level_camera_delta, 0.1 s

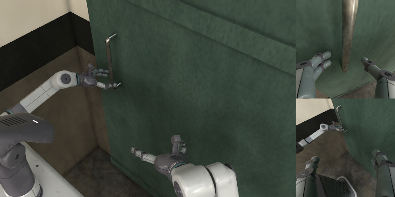R 35 752 496, -29 55 78, 96 19 21, 126, tips 0 -75 146, 12 74 147, -12 74 147. L -182 989 1052, 79 40 46, 50 0 -87, 73, tips 0 46 146, 12 -44 147, -12 -44 146. Camera 2014, 0 73 68, 100 0 0

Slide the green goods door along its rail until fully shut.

R500500500500500500500 L475496481500500500501t500501500i500499500m500499500
